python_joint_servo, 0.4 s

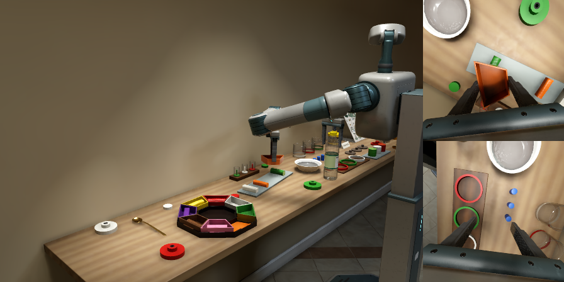R joints 62 64 -78 124 -107 86 -30, 464 -340 122, -1 0 -100, 100 0 -1, 95. L joints 69 30 -82 102 72 -91 112, 580 117 113, 0 0 -100, -66 75 0, 76. Torso joints 857. Base. Camera -639 1829 764, 68 -68 -26, -71 -71 -1
right.servo_j([1.085, 1.121, -1.362, 2.168, -1.872, 1.497, -0.531])
right.gripper.move(0.095)
left.servo_j([1.207, 0.525, -1.434, 1.782, 1.249, -1.581, 1.955])
left.gripper.move(0.076)
torso.move(0.857)
base.move(0.000, 0.000, 0.000)

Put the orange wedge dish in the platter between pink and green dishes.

left.servo_j([1.204, 0.855, -1.478, 2.008, 1.282, -1.502, 1.378])
left.gripper.move(0.072)
